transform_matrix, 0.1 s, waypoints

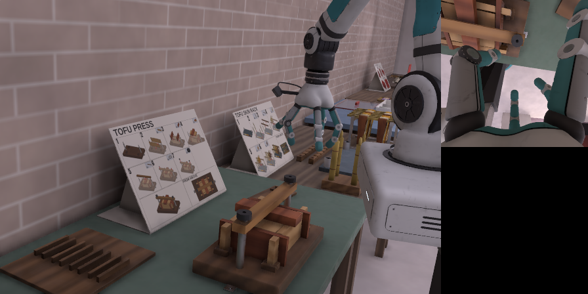R 272 -309 278, 0 0 -100, -86 -51 0, 84, tips 0 -50 147, 111 -37 130, 29 41 147, -29 41 147, -109 -35 133. Base. Camera 272 896 563, 19 -95 -26, -98 -21 7
matrix: 0.508 -0.861 -0.001 0.272 -0.861 -0.508 0.001 -0.309 -0.002 0.000 -1.000 0.278; gripper: 0.084; thumb: 0.000 -0.050 0.147; index: 0.111 -0.037 0.130; middle: 0.029 0.041 0.147; ring: -0.029 0.041 0.147; little: -0.109 -0.035 0.133
base: 0.000 0.000 0.000

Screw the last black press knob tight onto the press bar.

done
